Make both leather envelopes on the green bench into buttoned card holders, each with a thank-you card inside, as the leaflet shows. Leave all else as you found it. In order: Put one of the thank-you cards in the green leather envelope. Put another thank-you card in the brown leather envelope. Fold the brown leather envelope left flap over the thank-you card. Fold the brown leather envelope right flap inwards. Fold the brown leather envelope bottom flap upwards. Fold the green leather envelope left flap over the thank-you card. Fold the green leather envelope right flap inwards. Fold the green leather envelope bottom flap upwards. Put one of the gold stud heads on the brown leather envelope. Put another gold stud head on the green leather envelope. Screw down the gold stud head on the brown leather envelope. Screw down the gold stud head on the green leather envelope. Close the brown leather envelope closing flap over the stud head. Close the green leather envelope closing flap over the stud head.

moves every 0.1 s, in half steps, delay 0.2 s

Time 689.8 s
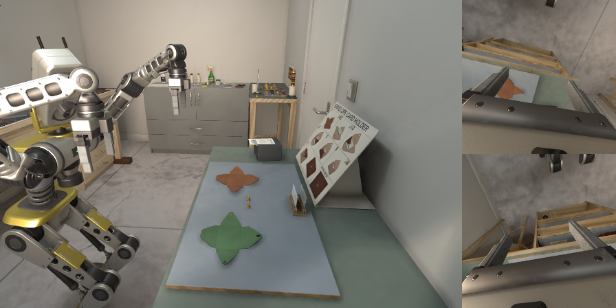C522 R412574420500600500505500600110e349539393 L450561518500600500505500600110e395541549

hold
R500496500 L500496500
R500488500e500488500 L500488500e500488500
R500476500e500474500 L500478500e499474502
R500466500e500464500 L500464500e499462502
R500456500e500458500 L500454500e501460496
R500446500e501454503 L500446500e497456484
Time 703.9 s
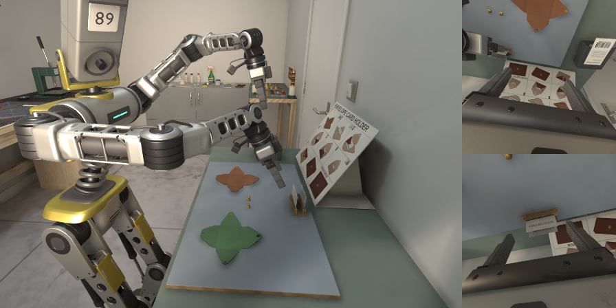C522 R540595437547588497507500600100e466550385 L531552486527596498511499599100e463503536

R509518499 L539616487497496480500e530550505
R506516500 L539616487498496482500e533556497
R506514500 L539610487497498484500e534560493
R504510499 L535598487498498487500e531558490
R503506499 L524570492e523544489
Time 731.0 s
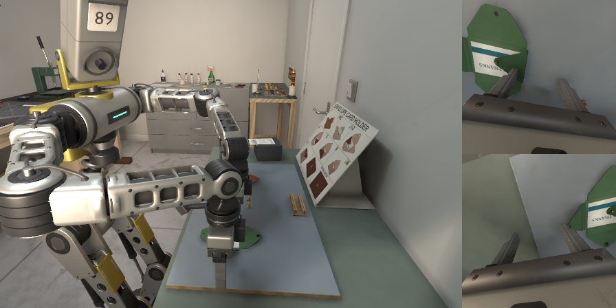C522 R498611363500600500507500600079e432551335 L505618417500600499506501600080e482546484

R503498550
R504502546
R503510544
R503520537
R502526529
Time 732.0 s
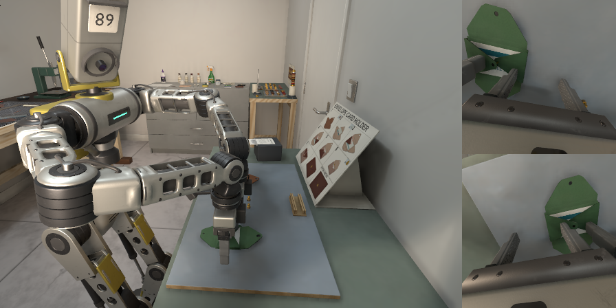C522 R499616383500600500506500600080e440553342 L505618417500600499506501600080e482546484

hold
hold
R498496499
R494486500
R473480505
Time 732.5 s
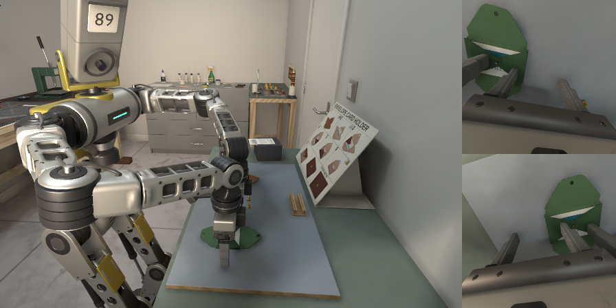C522 R499617383500600501506499600080e440554342 L505618417500600499506501600080e482546484

R448484509
R423492512
R414500513
R426508511
R448516509
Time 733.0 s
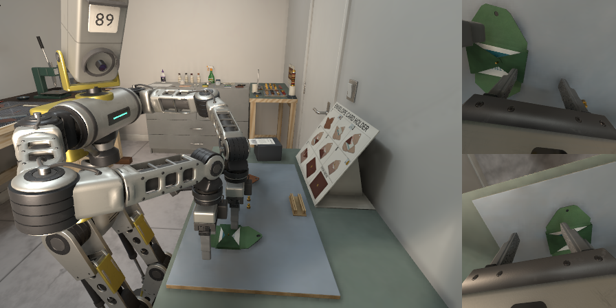C522 R486614385500600500506500600080e435552337 L505618417500600499506501600080e482546484

R477522504
R498522499
R511516498
R513506498
R509494499
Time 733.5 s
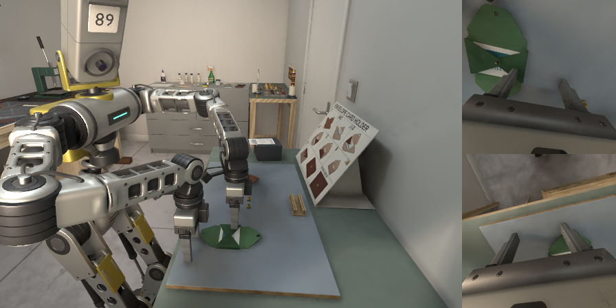C522 R477618387500600500507500600080e429554334 L505618417500600499506501600080e482546484

R509484499
R513480500
R515478499e506482502
R520478499e511482506
R523480500e511492506
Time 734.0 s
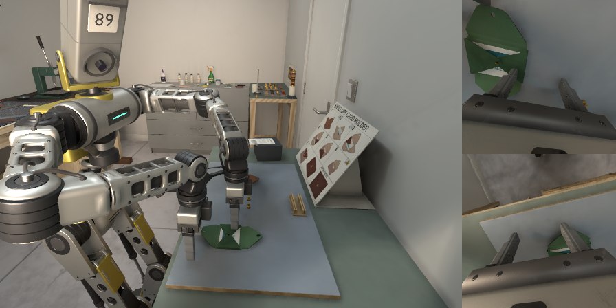C522 R479615387499600500506500600080e430553334 L505618417500600499506501600080e482546484

R530486498e517494511
R539492497e522496515
R544496495
R546502496
R544508497
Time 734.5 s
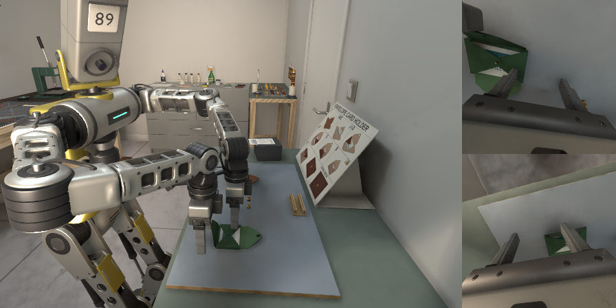C522 R487611386500600500506500600080e434550337 L505618417500600499506501600080e482546484

R539514497
R533522497
R524526498
R513526498
R505522498
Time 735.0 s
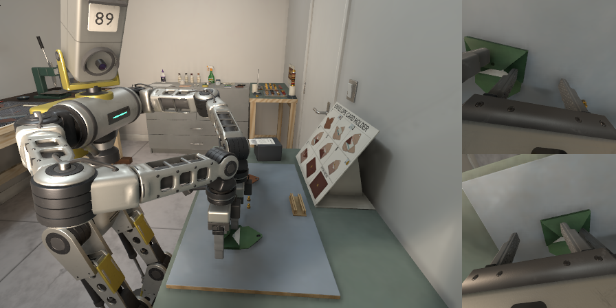C522 R497615385499600500506500600080e440552341 L505618417500600499506501600080e482546484

R503512497
hold
hold
R503496497 L500496500
R503484497 L501484503
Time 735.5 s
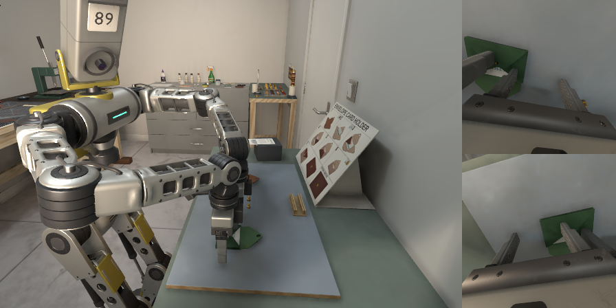C522 R497617386499600501506499600080e441553342 L505618417500600499506501600080e482546484

R504472501 L502468505
R502466507498500499460 L504460512
R508470518498500499460 L511466529
R516478531500500500460 L520478550500500500460
R525486548500500500478 L531492573500500500460e513482562
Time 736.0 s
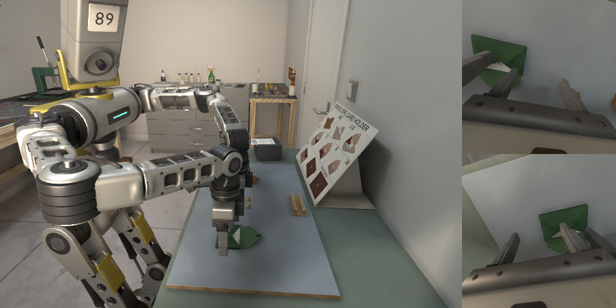C522 R498611386500600500506500600063e441551342 L506611419500600500506500600080e482543485

R531492556 L537500586500500500460
R529496553 L535504585502500501475
R524498545 L528506574
R516498531 L519508552
R510498519 L511508529
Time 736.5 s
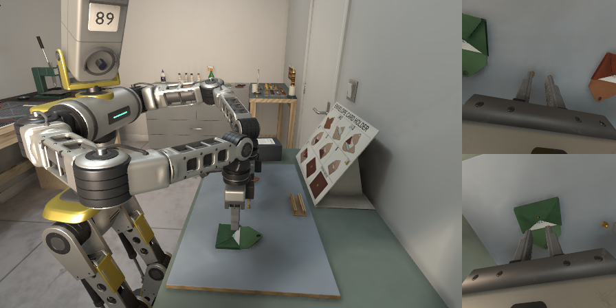C522 R505608399500600500506500600025e450550351 L514610439500600500506500600025e485539502

R505500508 L504506512
hold
hold
hold
L501504498499500504500
R500500500 L501510498499500508500
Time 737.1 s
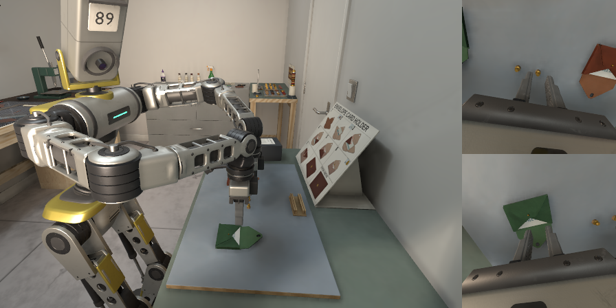C522 R507608402500600500506500600025e453550355 L516611445500600500507500600025e485540508

L499518497501500515500
L499522497501500520494
L501520498501500515500
L500516500501500509500
L500510500
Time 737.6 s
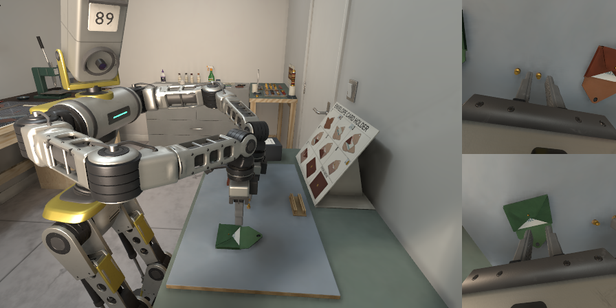C522 R507608402500600500506500600025e453550355 L516614444490600500506500600019e486544505

L500506500500500500480
hold
hold
hold
L500500500
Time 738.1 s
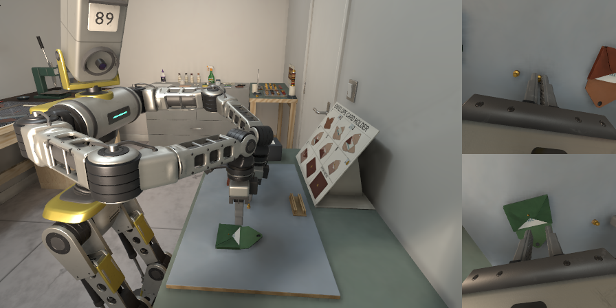C522 R507608402500600500506500600025e453550355 L516617444486599501506500600006e486546503

L500492500
R501500503 L499482502
R503500510 L499470508499500497500
R507502522 L495466519499500496500
R514504543 L490474545499500491500
R518508566 L485488571500500489500
R524508585 L480498595498500487500e483468605
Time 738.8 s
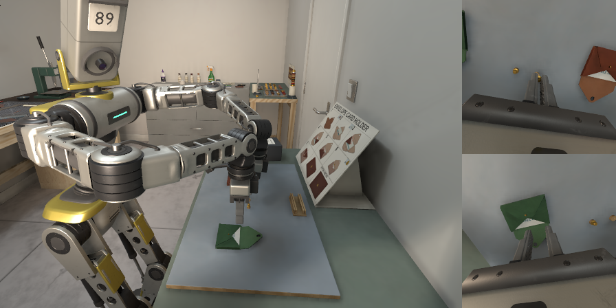C522 R508608405500600500506500600025e454550357 L516611446488599500506500600006e486542507

R527510595 L475500608499500485500e473474614
R523508589 L474500606499500485500e466484611
R515508576 L476502595500500487500e463492595
R508506554 L482500568501500492500e470496566
R503506533 L489500541500500494500e479498539
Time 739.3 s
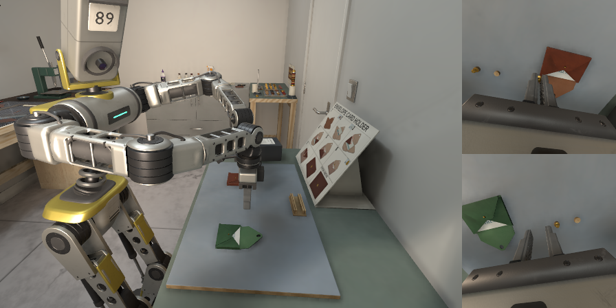C522 R514610426500600500506500600025e463552375 L510610471502600499506501600006e480536534

R502502513 L495500519
hold
hold
R500500500
hold
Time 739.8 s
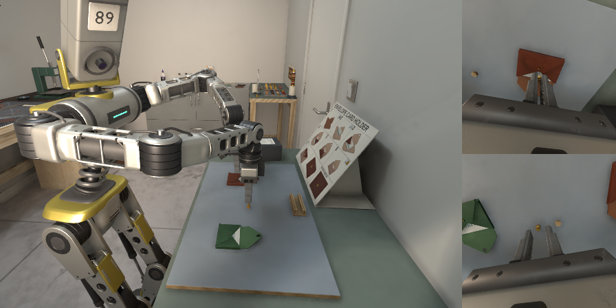C522 R515611434500600500506500600025e465552382 L507610481507600499506500600006e475535545

R500504500501500504500
R501510498501500509500
R501518498502500513500
R501522496502500518494
R501520498501500515500
R501514498499500508500
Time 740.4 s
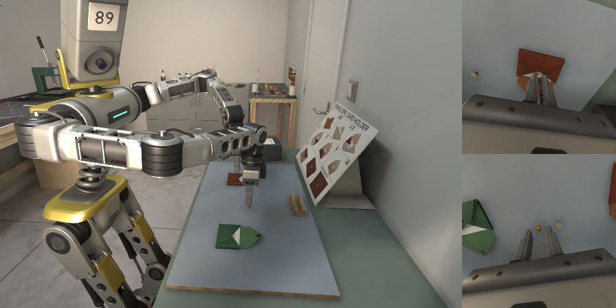C522 R515613434494600501507500600025e466554385 L507610481507600499506500600006e475535545

R498508499
R500504500499500502481
hold
hold
hold
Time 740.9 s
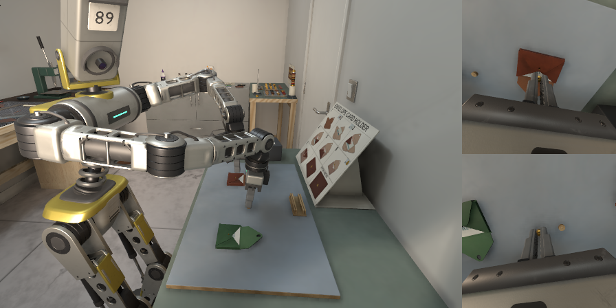C522 R515617434486599501506500600007e466556389 L507610481507600499506500600006e475535545

hold
R500494500
R501484498501500498500
R496470492501500496500
R492464480500500494500
R484474456499500491500
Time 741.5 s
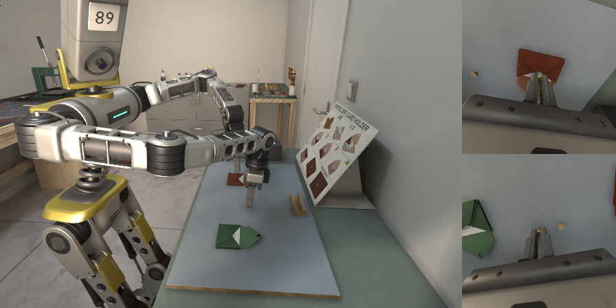C522 R515614433487599501506500600006e466555389 L508610481507600499506500600006e475535545

R475488433500500489500
R465498410500500487500
R461498396499500485500
R461500398499500485500
R465500410498500487500
